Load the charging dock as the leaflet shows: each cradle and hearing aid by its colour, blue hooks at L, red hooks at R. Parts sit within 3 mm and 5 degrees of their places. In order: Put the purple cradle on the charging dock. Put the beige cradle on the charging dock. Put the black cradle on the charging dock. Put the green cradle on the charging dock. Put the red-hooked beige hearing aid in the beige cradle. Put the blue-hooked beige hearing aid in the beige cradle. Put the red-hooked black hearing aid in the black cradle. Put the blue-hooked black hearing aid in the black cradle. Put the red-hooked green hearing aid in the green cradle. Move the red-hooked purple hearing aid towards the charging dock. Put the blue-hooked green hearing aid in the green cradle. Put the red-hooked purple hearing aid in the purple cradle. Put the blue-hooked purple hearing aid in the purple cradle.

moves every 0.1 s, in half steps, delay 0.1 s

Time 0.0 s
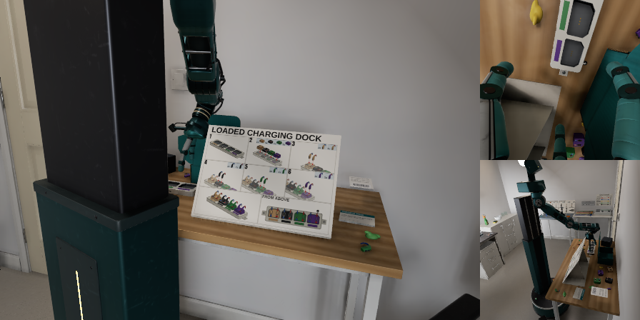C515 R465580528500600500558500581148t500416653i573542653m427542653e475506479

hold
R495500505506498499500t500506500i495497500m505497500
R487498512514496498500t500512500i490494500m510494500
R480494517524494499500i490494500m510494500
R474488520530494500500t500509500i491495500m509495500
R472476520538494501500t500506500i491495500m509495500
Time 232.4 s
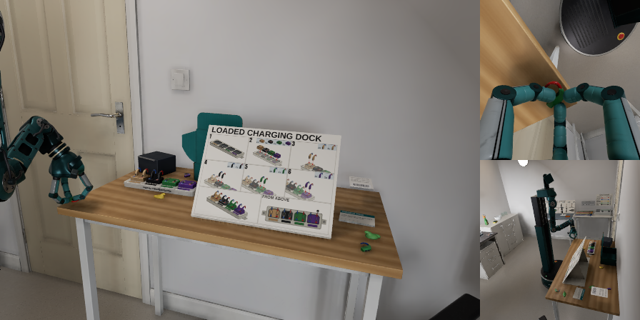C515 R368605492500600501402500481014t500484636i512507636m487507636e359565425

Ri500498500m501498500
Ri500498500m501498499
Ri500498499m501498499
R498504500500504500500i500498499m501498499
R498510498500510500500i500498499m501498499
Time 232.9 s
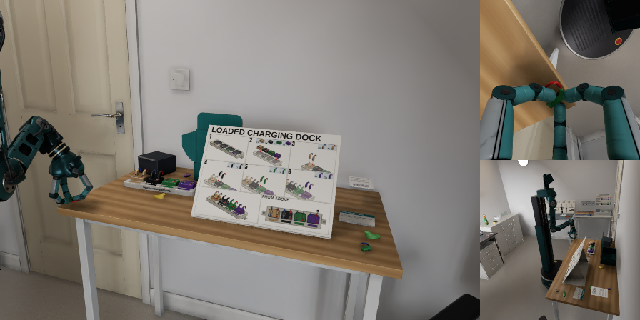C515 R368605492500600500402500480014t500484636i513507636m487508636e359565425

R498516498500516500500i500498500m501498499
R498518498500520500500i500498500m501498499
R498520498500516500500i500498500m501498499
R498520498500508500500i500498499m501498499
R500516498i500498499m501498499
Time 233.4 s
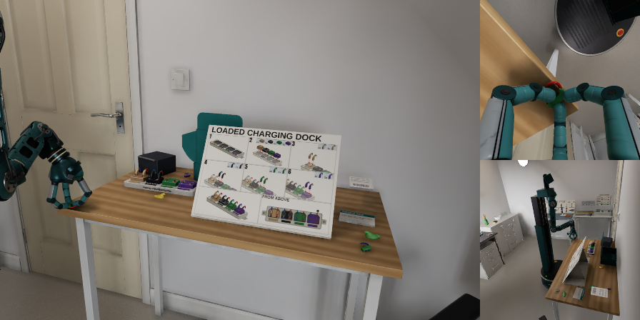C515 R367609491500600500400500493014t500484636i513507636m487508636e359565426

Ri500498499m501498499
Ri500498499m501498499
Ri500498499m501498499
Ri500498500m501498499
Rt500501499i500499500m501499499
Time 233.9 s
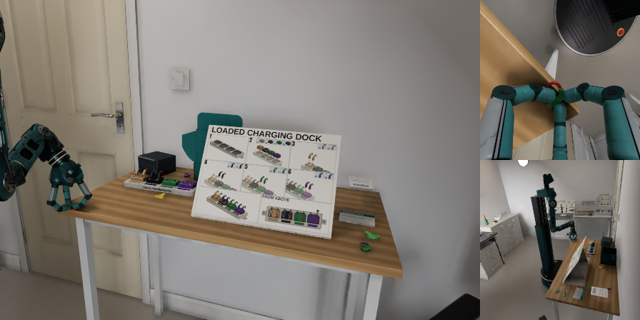C515 R367611491500600500400500494014t500484636i513507636m487508636e359565426

Rt500499500m501500500
Ri501500500m499501500
Rt500498500i502501500m498501500
Rt500498500i503502500m497502500
Rt500497500i503502500m497502500
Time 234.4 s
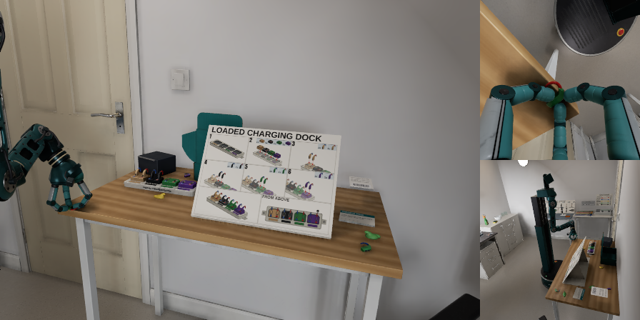C515 R367611491500600500400500493017t500482636i514508636m486508636e359565425

Rt500496500i505503500m495503500
hold
hold
hold
R500492500
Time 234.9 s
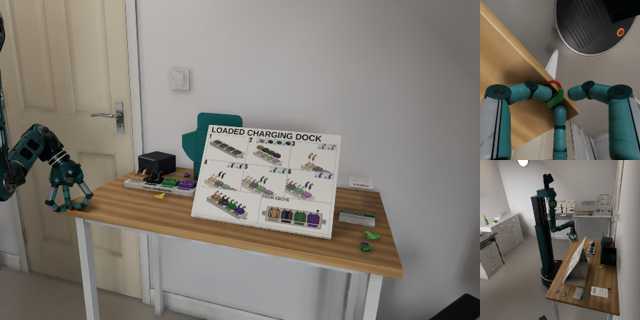C515 R367611491500600500400500493027t500478636i519511636m481511636e359565425

R500478500502500498500
R496474497507498491500
R493482493517494478500
R492488489529488470500
R492490485540482466500
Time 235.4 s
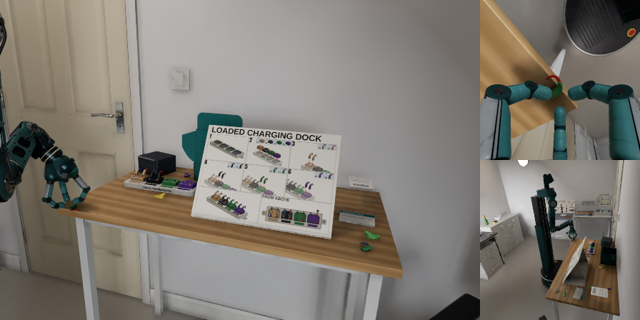C515 R367607491508600506401508492028t500478636i519511636m480511636e360565423

R494492485547478471500
R500496488552476478500
R503502492552478490500
R505506497546484503500
R507508497537488510500
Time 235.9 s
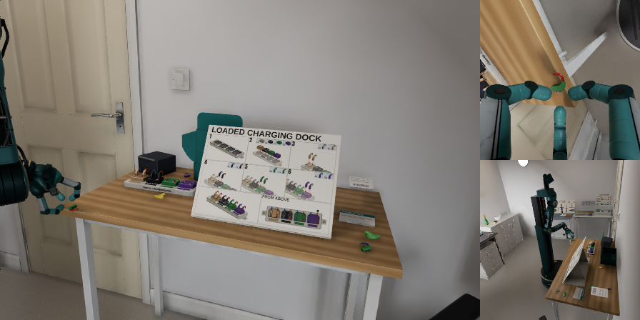C515 R367605489526583549409537484028t500478636i519511636m480511636e379559408

R505508497529488510500
R502506498519490507500
R500502500510496503500
hold
hold
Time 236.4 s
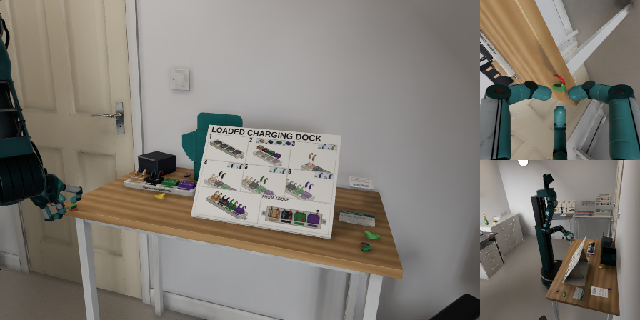C515 R367606489516571569408535485028t500478636i519511636m480511636e390554404

R501512506t500502500i499499500m502499500
R504524511500502500500t500503499i498499499m502499499
R504524513t500502500i499499500m502499500
R504518513i498499499m501499499
Rt500503499i496498498m504498498
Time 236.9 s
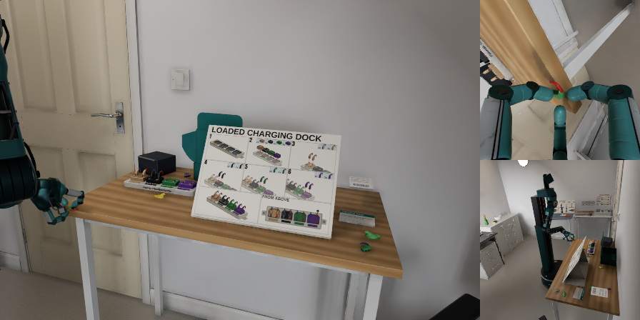C515 R368610491516571569408535486024t500480636i518510636m482510636e386555403

Rt500500501i500500501m500500501
R500500500
Rt500498501
Rt500502500i498499500m502499500
Rt500505500i496497500m504497500
hold
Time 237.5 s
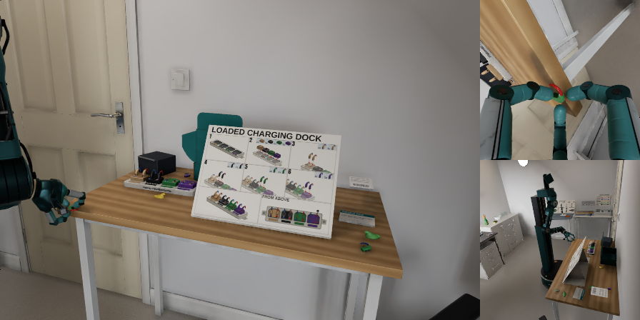C515 R368611492516571569408535486022t500481637i516509636m483510636e384556403

Rt500505500i496498500m504498500
Rt500504500i496497500m504497500
Rt500500499i499500499m501500499
Rt500502498i497498498m504498497
R500502500t500504496i495497496m506496495
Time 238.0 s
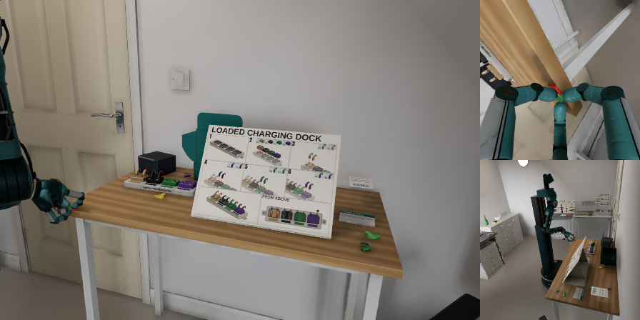C515 R368611492516570569408535486014t500485638i513507637m486508638e384556403

Rt500504497
R500498500
R500494500
R500490500i497498498m503498498
R500488502t500503499i498499499m501499500
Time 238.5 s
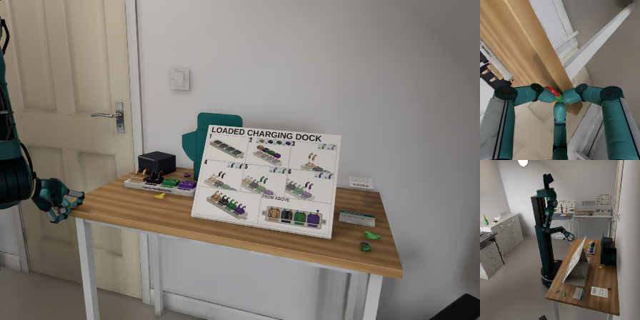C515 R368610491516571569408535486010t500485636i511506635m489506635e384556403

R493484509
R485480518
R475472533t500503498m500499500
R473464542502504502500
R488466541508522511500
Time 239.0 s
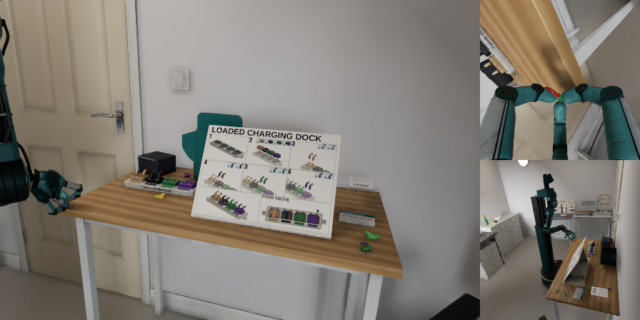C515 R365604497516571569407535486010t500486636i511506636m490506635e382557404

R511474534515542522500
R526478530522552532500
R530480527525554534500
R533482525529552535500i498497498m500499500
R535482525533550535500t500504497i497497497m501498499
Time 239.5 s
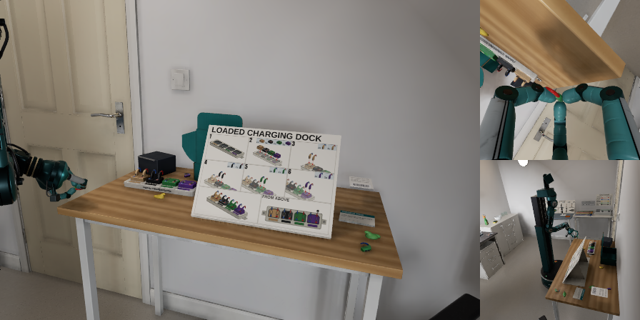C515 R368598504527565571404514523010t500486636i511506636m490506635e371562411

R537484524535550536500i497497497m501498499
R539486524537550536500i497497497m501498499
R539488522539548534500i497497498m501498499
R539488522540548532500i497497498m501498499
R539488522540548530500i498497498m501498499
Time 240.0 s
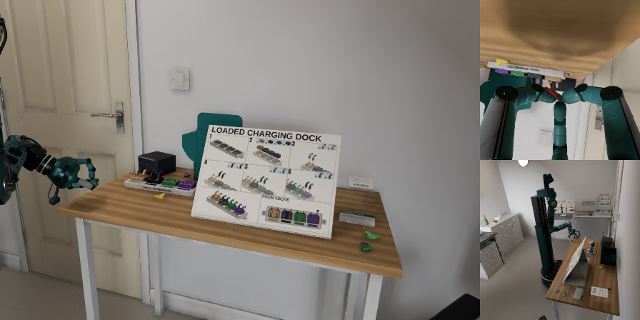C515 R380593511544549575430466563009t500486636i511506635m490506635e364563416

R539490522542548531500i498497498m501498500
R541490520542546531500i498496498m500498500
R541490520542546529500i497496498m500498500
R539490520542548529500i497496498m500498499
R539492522542548529500t500504497i498496498m500498500
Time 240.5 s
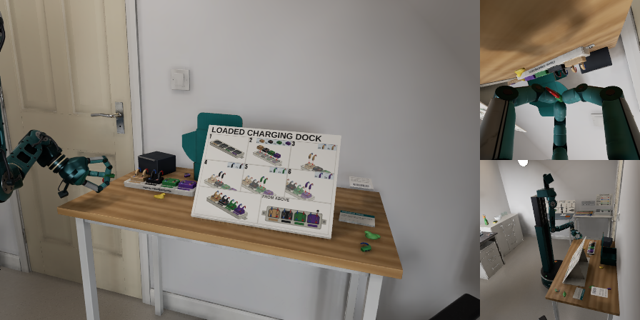C515 R392590517564535568473427563009t500486636i511506635m490506635e360565423

R541490522542548527500i498496498m500498500
R541492520542550527500i498496498m500498500
R539492520542550527500i498496498m500498500
R541492520542550527500i498496498m500498500
R541492522543550525500i498496498m500498500
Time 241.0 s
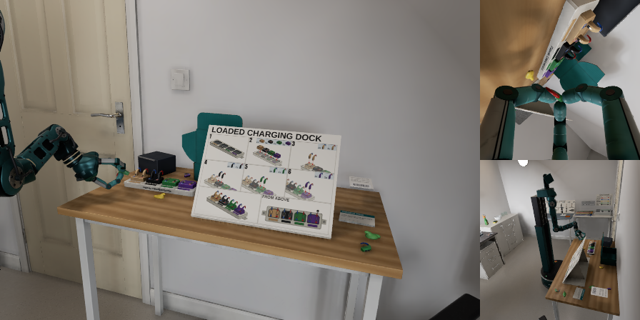C515 R403588521583530546516406531009t500486636i511506635m490506635e358565434

R539494522541550524500i498496498m500498499
R539494522541552526500i498496498m500498499
R541494520541552526500i498496498m500498499
R541494520541552524500i498496498m500498500
R541494520539552524500i498496498m500498500
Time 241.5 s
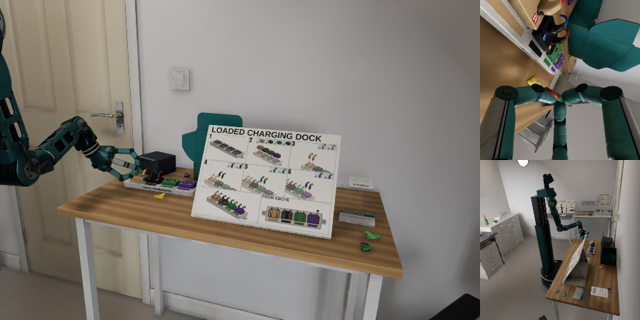C515 R414587526591537516540411480009t500486636i511506635m490506635e360564448

R541494522539554524500i498496498m500498500
R543496525539554524500i498496498m500498499
R543498525537554524500i498496498m500498499
R545500525535554523500i498496498m499498499
R546502527535556523500i498496498m499498500
